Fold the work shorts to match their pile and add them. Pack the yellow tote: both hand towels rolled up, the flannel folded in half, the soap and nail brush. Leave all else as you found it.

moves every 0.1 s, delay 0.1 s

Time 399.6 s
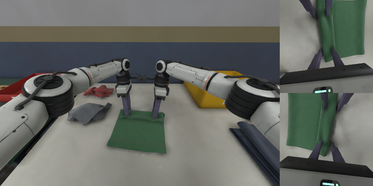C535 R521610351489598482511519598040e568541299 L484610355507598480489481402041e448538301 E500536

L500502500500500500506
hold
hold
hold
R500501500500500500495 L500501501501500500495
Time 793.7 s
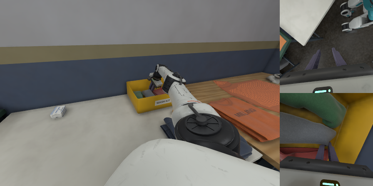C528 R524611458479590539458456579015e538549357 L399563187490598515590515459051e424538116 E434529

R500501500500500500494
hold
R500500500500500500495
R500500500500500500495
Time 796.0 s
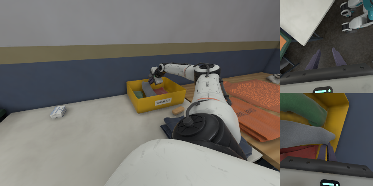C528 R520592461469569565469428562007e566536347 L399563186490598515590515459051e424538116 E434529

R497487503507501504500
R498492501504501502500
hold
hold
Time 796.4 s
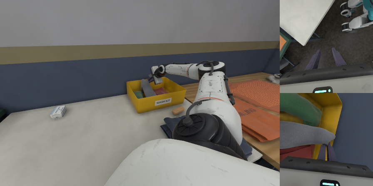C528 R519588462467562571473422557007e569533345 L399563187490598515590515459051e424538116 E434529

hold
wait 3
R502501498
R504503496500498500500
R505504495
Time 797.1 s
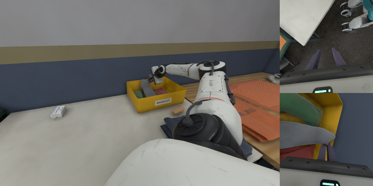C528 R520588461466563570473422557007e569532345 L399563186491598515590515459051e424538116 E434529

R504505495500498500500
R504505495499497500500
R505504494
R505504494499498499500
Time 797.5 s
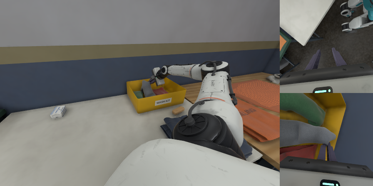C528 R521590459464563568471423556006e571532344 L399563186491598515590515460051e424538116 E434529

R504504493499497499500
R504504493498498499500
R504504492498498499500
R504504493499498499500
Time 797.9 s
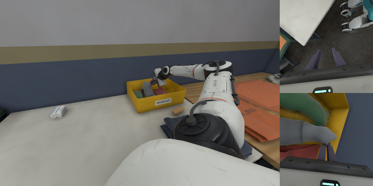C528 R523592456463565566468424557006e573532342 L399563186490598515590515460051e424538116 E434529

R504504493499497499500
R503503493498497499500
R504504492498498499500
R504504492499498499500
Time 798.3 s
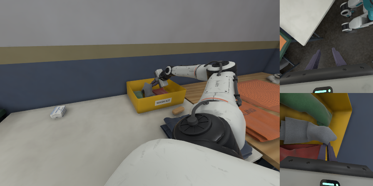C528 R525594453461567563465426557006e575532341 L399563186490598515590515460051e424538116 E434529

R505503493499497499500
R504504493498497499500
R503504493498498499500
R502502495
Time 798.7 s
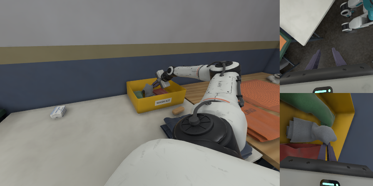C528 R527595449460569560462428558006e577532340 L399563186490598515590515459051e424538116 E434529

hold
R501500500
hold
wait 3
R501503499499499499500
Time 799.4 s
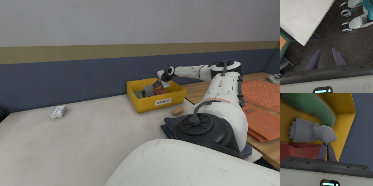C528 R527596449460570560462428558006e578531339 L399563186490598515590515459051e424538116 E434529

R503505499497499498500
R503506498496500497500
R503507498497500497500
R503507498497500497500
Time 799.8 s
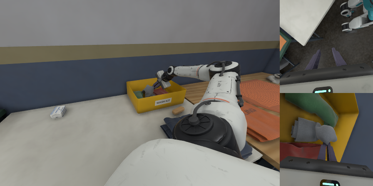C528 R528598448462573557459432561006e577532340 L399563186490598515590515459051e424538116 E434529

R503506498496500498500
R503506498496500498500
R504506498497500498500
R502504498498500498500
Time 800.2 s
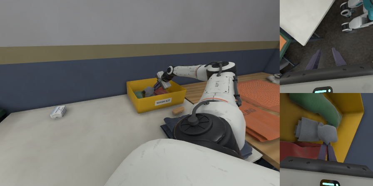C528 R530600447464577553457436564006e575532341 L399563186490598515590515459051e424538116 E434529

R501502499
hold
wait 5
R501501500
hold
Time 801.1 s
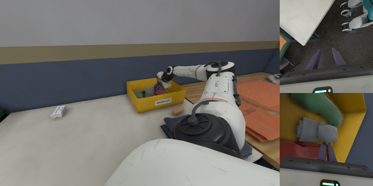C528 R530601447465578552457437565006e575532341 L399563186490598515590515460051e424538116 E434529

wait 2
R500499500500500500503
R500499501499500500510
R500498501
R499499501499500499518
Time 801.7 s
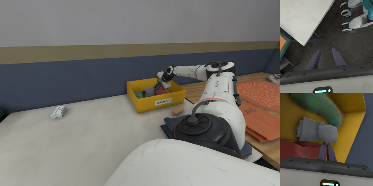C528 R530601447465578552457437565006e575532342 L399563187490598515590515460051e424538116 E434529

R500499501
R500498501500500499508
hold
R500498500499500500500
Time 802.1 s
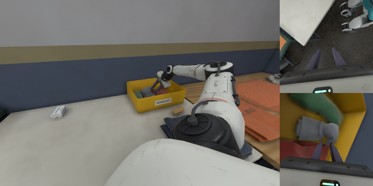C528 R530600448466579552456438565032e574532342 L399563186490598515590515460051e424538116 E434529

R504497501
R508495502498501499500
R510495502498502499500
R510496502498502499500
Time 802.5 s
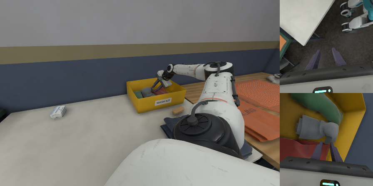C528 R532599448467580550456440567032e574533342 L399563186490598515590515459051e424538116 E434529

R510496503499502499500
R510495503499502499500
R510495502498502499500
R509495501498502498509
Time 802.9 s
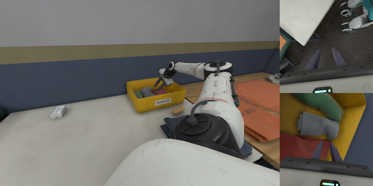C528 R536597449469581549458442569032e573533343 L399563186490598515590515459051e424538116 E434529

R505491496495505497500
R502485490492509497518
R501482487491511497500
R501482487491512496510
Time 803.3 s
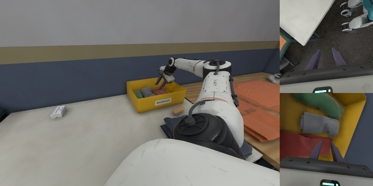C528 R539593447476586545461449577050e572531343 L399563186490598515590515460051e424538116 E434529

R500483487491512496500
R500483487491511496510
R500483487491511496500
R501484487491511497500
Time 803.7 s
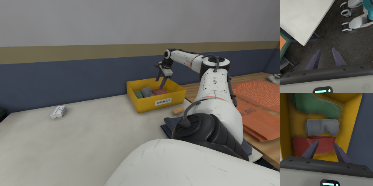C528 R539585441488592536473462588070e568529345 L399563186490598515590515460051e424538116 E434529

R500491492494507498500
hold
R500500500
hold
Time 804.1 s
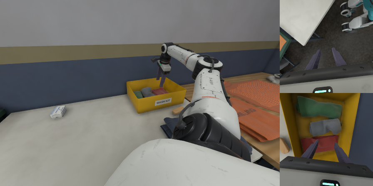C528 R539581438495596529482471594070e564530348 L399563187490598515590515459051e424538116 E434529

hold
hold
R498503497499508501505
R497505495497516502500
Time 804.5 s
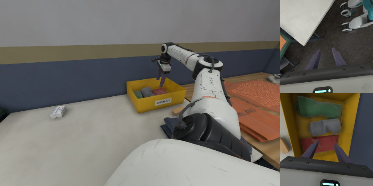C528 R539580438495596529482470594070e564530347 L399563186490598515590515459051e424538116 E434529

R496505494496518503500
R496506493496518503500
R496505493497518503500
R495505493497519503505
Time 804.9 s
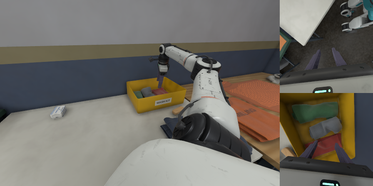C528 R538583435498597525508475596075e563530348 L399563186490598515590515460051e424538116 E434529

R495506494496519503500
R496506494496518503500
R496505493497518502500
R496505493497518502505
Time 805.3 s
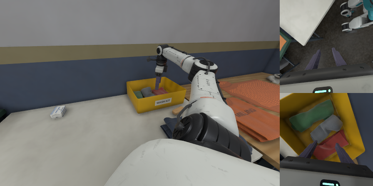C528 R536585433500598521536481591080e562532349 L399563186490598515590515460051e424538116 E434529

R495505493496518503500
R496506494496518503503
R495506494497518503500
R496505493497519503500e498503501
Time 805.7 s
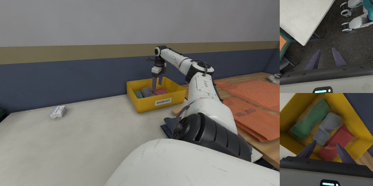C528 R534587430501599515560487579088e560535351 L399563186490598515590515459051e424538116 E434529

R495505493496519503500e496497501
R495505493496518502505e495495502
R495505493497518502500e498496501
R495504493497518503500e499500501
